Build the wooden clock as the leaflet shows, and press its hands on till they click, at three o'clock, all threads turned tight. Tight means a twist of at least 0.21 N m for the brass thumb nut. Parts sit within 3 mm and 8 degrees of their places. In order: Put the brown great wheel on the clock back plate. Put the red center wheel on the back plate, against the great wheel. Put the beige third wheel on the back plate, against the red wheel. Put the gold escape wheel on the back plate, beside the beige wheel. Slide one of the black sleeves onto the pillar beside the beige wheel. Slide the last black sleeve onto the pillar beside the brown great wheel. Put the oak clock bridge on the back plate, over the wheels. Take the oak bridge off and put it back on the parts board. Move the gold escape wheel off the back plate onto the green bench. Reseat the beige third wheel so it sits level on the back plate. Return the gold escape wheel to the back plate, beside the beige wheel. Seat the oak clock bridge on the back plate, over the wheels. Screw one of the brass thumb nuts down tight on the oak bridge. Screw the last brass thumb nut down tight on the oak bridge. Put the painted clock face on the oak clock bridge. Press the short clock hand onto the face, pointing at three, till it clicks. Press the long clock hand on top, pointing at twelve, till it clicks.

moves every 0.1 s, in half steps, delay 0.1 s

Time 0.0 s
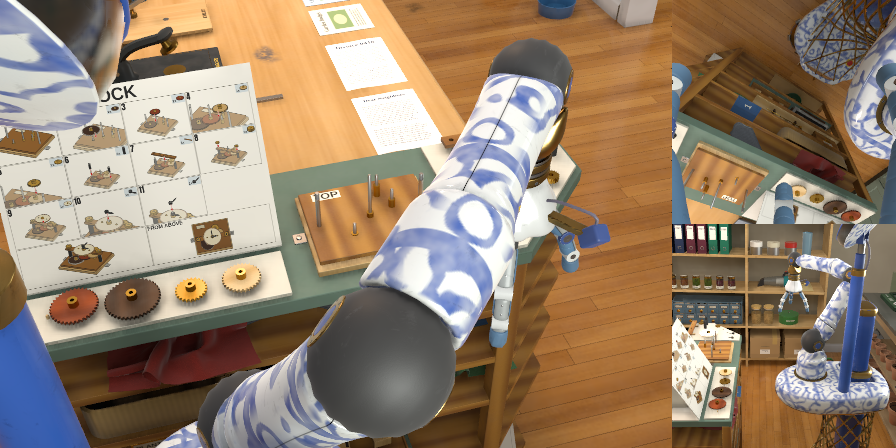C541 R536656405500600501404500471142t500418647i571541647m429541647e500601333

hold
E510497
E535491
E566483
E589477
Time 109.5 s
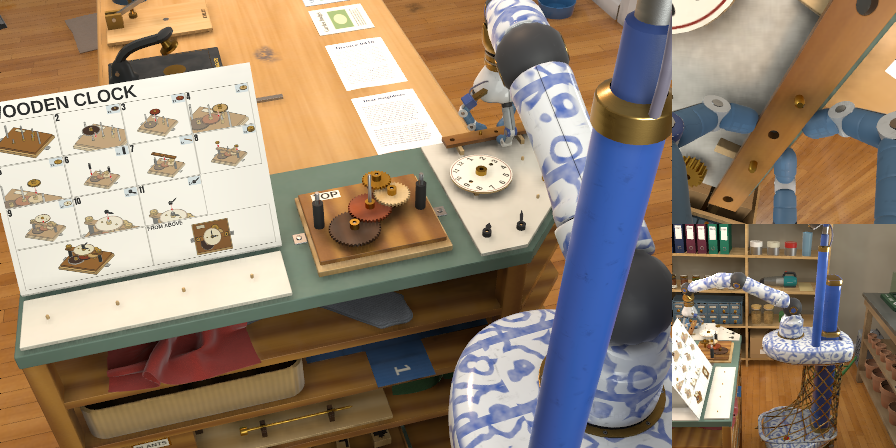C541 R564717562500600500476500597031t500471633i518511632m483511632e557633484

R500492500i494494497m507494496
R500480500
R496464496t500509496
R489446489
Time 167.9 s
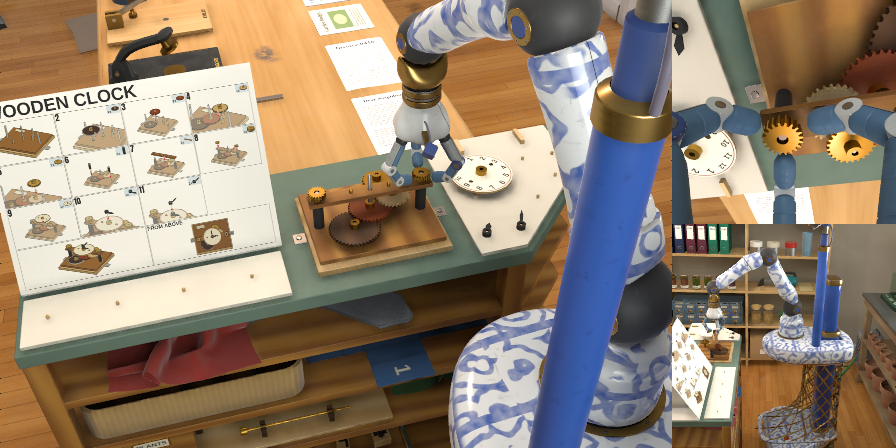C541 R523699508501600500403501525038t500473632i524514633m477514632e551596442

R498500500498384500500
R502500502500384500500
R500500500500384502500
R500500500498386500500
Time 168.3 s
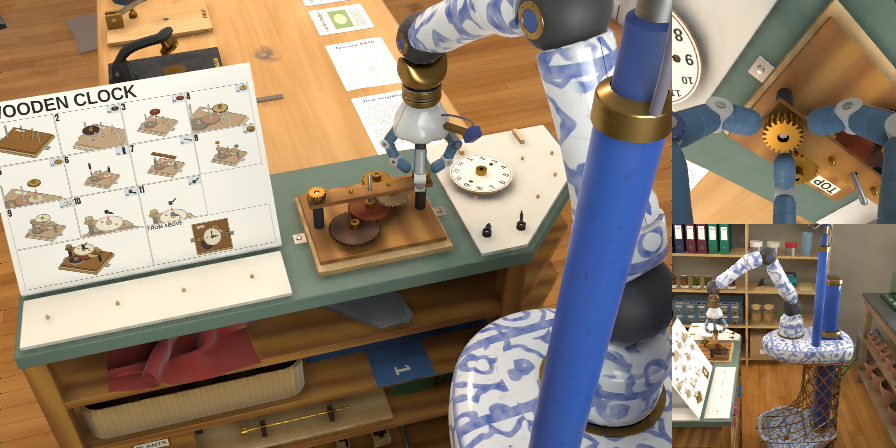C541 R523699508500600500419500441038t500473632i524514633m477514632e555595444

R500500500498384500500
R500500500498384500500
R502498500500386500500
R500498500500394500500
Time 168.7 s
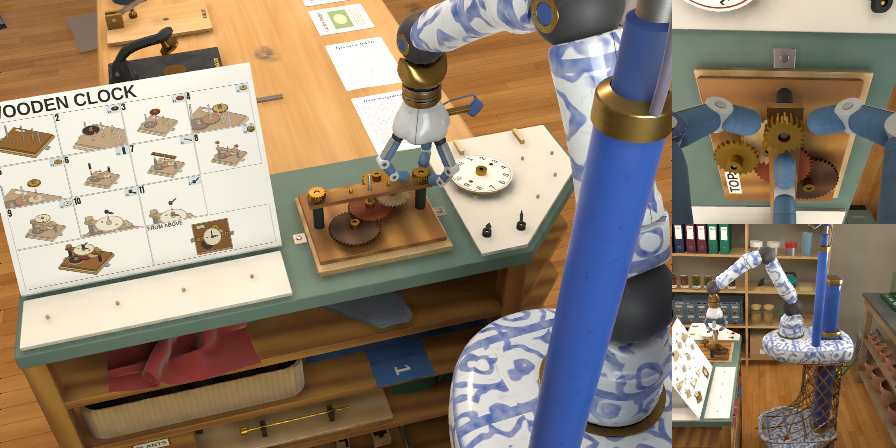C541 R523699508500600500494500400038t500473632i524514633m477514632e559595446

R500500500498434500500
R500500500500476500500
hold
hold
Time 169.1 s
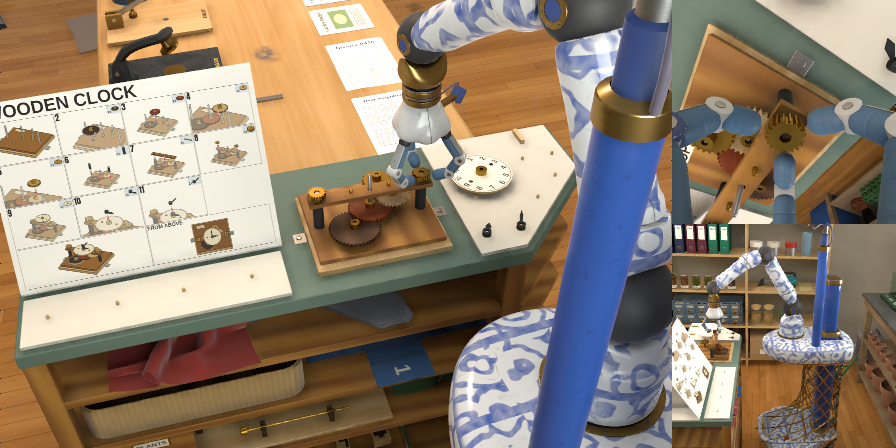C541 R523699508500600500524500403038t500473632i524514633m477514632e560595447

Rt500503500i498499500m502498500
Rt500506500i496497500m504497500
hold
Ri496497500m504498500
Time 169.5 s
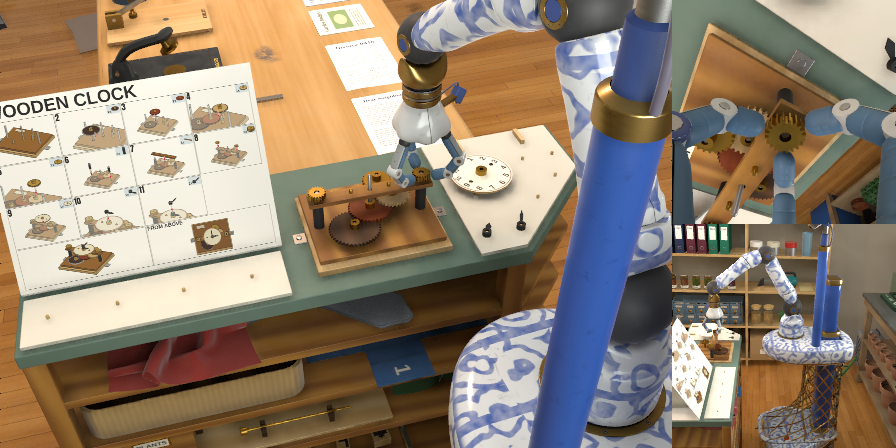C541 R523699508500600500523500403030t500478632i521512633m480512632e560595447

Rt500502500i496498500m504498500
Rt500502500i498499500m504498500
Rt500498500i500500499m504497500
Rt500500499i496498498m502499498
Rt500503498i492496496m505497496
hold
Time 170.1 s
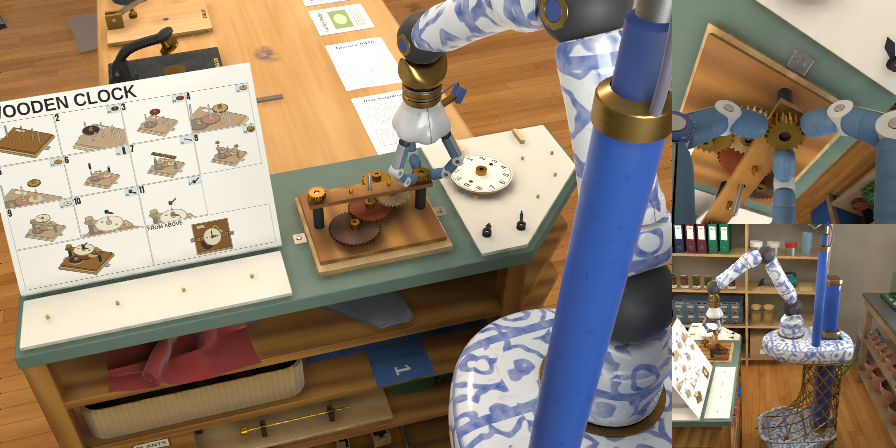C541 R523699508500600500523500403026t500479632i519510632m483510632e560595447

R500500500500508500500i494497497e492500497
R500500500500550500500i494497497m506497497e487500495
R500500500500594500500t500504498i492496496m507496496
R500500500500614500500i492496495
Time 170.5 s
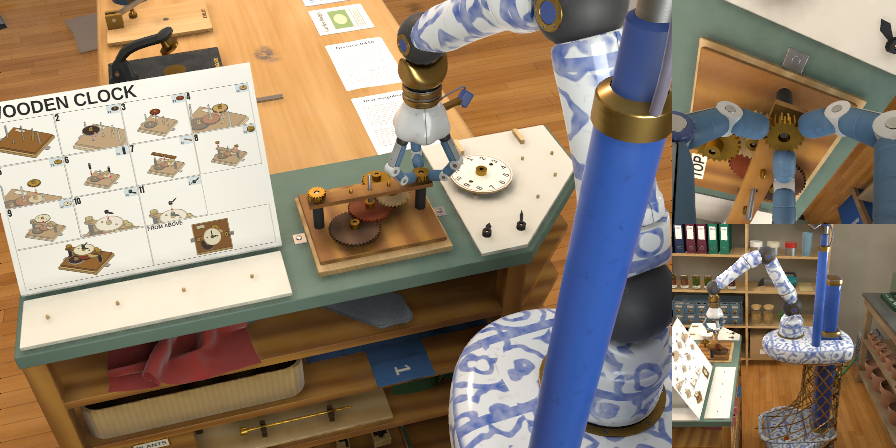C541 R523699508500600500497500400024t500479632i518510632m484510632e558595446

R500500500502618500500t500505497i490496494m508495495
R500500498502618500500t500506497i490495494m509495495
R500500498500618500500i489495494m509495494
R500500498500618500500i490495494
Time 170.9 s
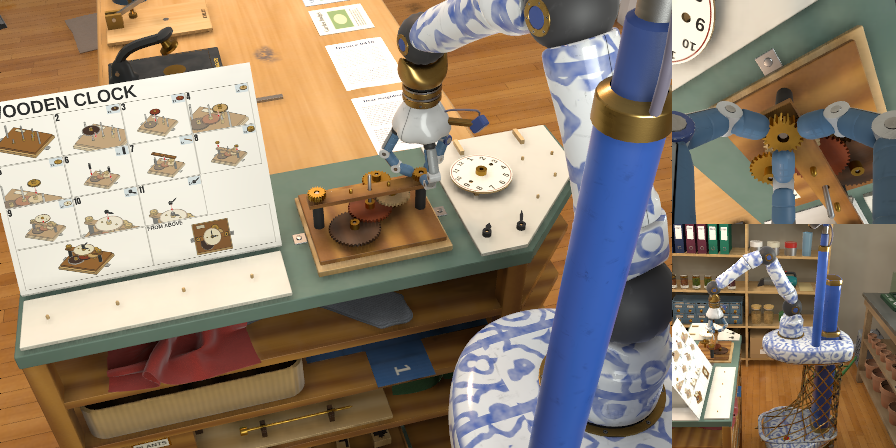C541 R523699508500600500420500440024t500479631i517509632m483509632e555595445

R500500498502618500500e479502488
R500500498502618500500
R500500498500618500500
R500500498500616500500
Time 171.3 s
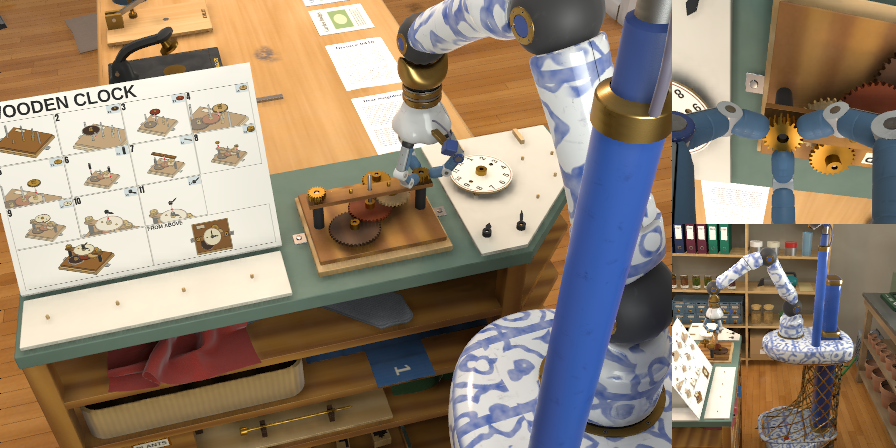C541 R523699508500600500403500524024t500479631i517509632m483509632e551596443

R500500496502618500500
R500500496502618500500
R498500498500618500500
R498500498500616500500e473506489
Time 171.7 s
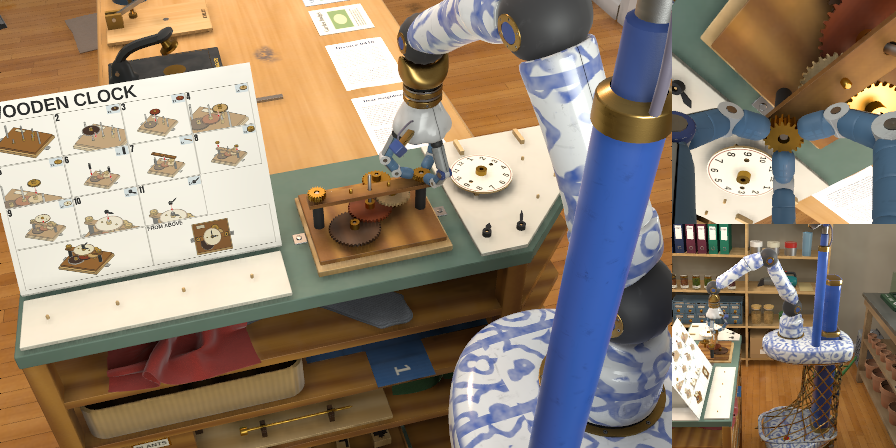C541 R523699508500600500469500595024t500480631i517510632m483509632e547597441

R498500498502618500500
R498502496502618500500
R498500496502618500500
R498500498500618498500
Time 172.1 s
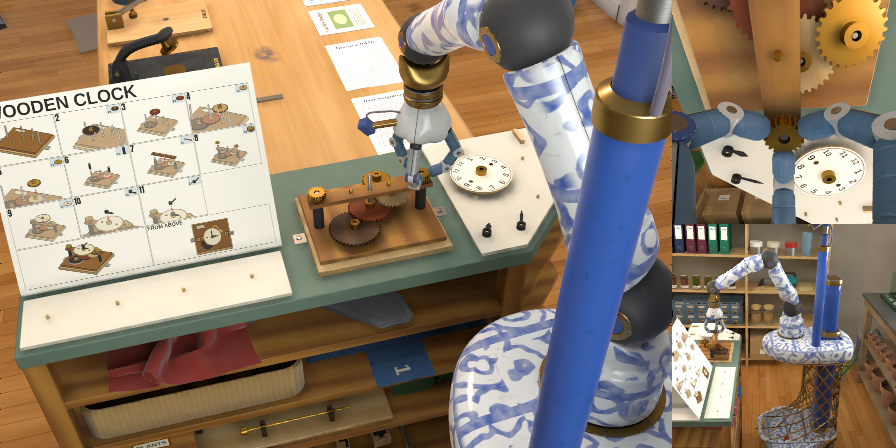C541 R523699508500600500555500584024t500480631i517510632m483510632e542598438

R498502498500618498500
R498502498502618500500e467510486
R498500498502618500500
R498500498500618498500
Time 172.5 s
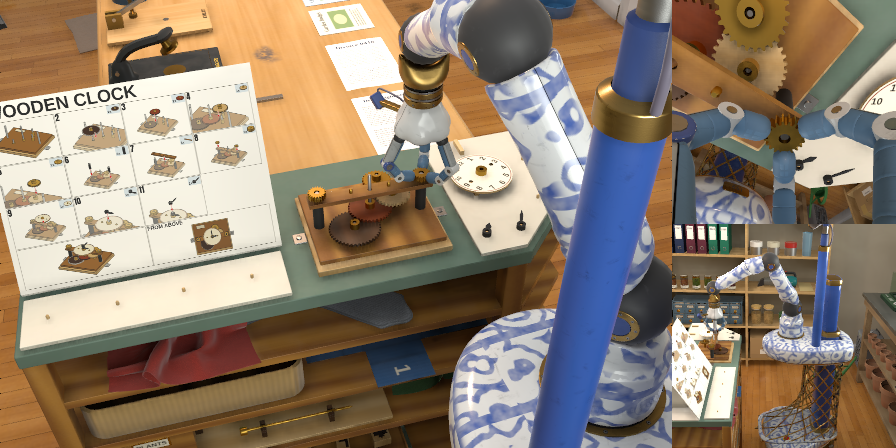C541 R523699508500600500598500520024t500480631i518510632m483510632e537599436

R498502498500618498500
R498502498502616500500
R498502498502608500500
R498500498500568498500
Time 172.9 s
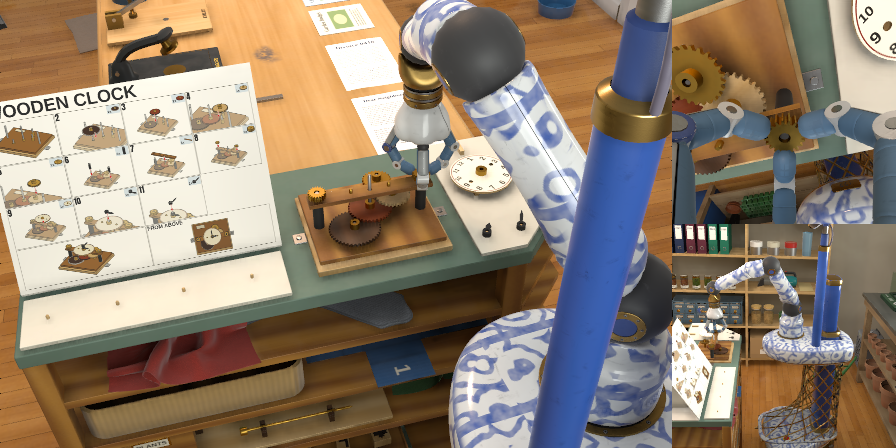C541 R523699508500600501571501430024t500480631i518510632m484510631e528603433

R498500498498524498500
hold
hold
R500500498500498500500t500504497i491497495m507496496
R500500498500496500500t500501499i497499499m502499499
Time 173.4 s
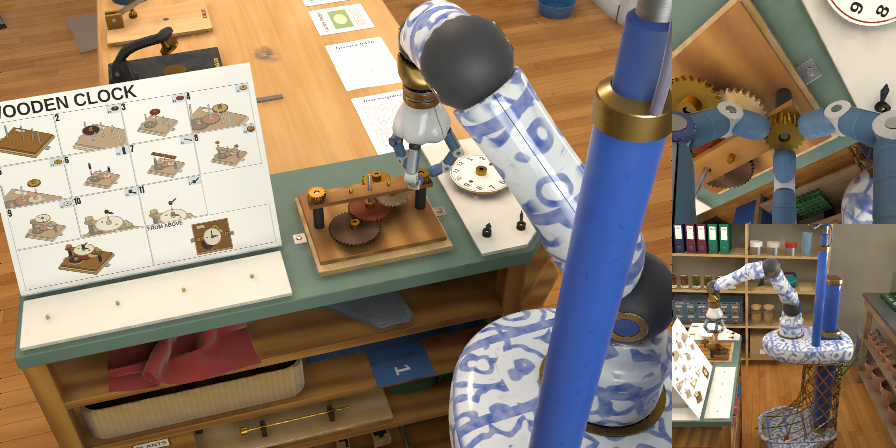C541 R523699508500600500563500422024t500480631i518510632m484510631e527604433

R500498498500488500500t500499500i501500500m499500500
R500498498500472500500t500499500i501501500m499501500e504498500
R500500500500436500500t500498500i501501500m498501500
R500500500498402500500t500498500i502501500m498502500
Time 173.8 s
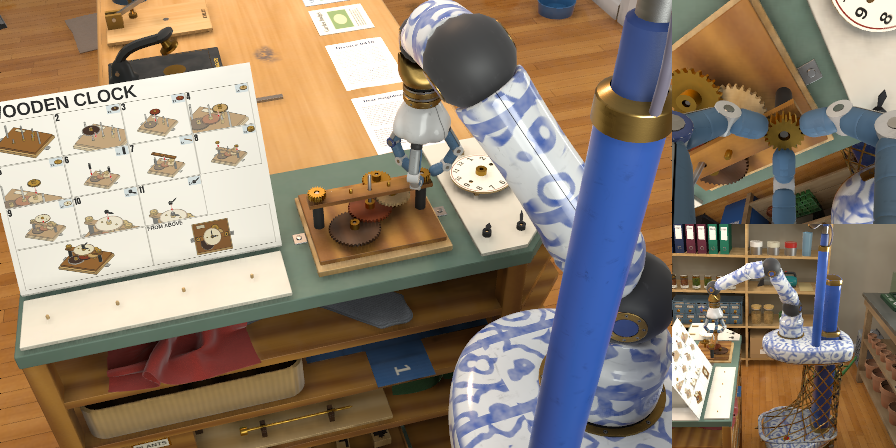C541 R523699508500600500575500434027t500478632i520511633m483510632e529603433

R500500500498386500500t500496500i504501499m495503500
R500500500500384500500i504501499
R500500500500384502500t500497501i502502500m496502501
R500498500498384502500
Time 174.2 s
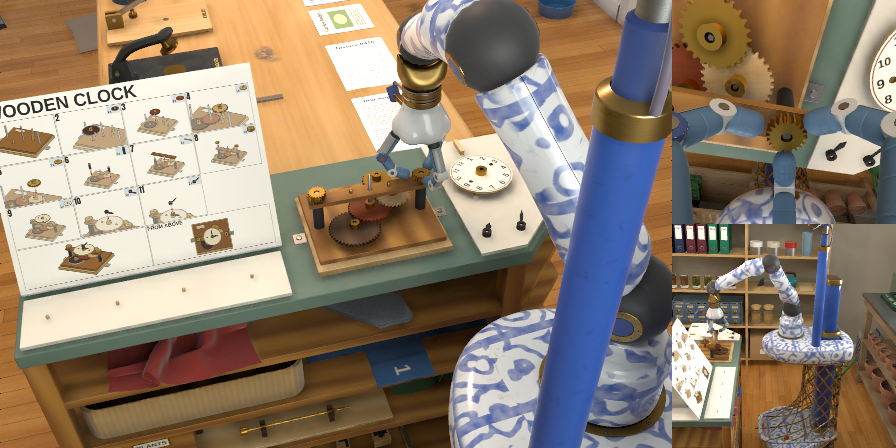C541 R523699508500600500599499513036t500474631i523512632m479513632e537599436

R500498500498386500500
R500500500500384500500
R500500500500384500500e519494508
R502500500498384500500
